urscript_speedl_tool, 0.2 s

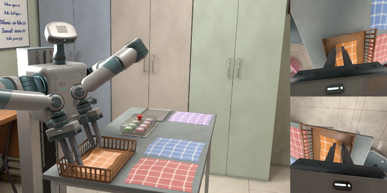R -262 538 1207, 33 94 -7, -91 34 25, 24. L -207 536 1408, 32 94 -11, 91 -34 -24, 24. Base. Camera 569, 0 21 98, 100 -2 0

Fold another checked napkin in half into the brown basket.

speedl(in_tool([0.002, -0.002, -0.046, -0.15, -0.01, 0.01]), a=5) # right
rq_move(207) # right
speedl(in_tool([-0.002, 0.001, -0.047, 0.15, 0.02, 0.00]), a=5) # left
rq_move(207) # left
set_base([0.000, 0.000, 0.00])
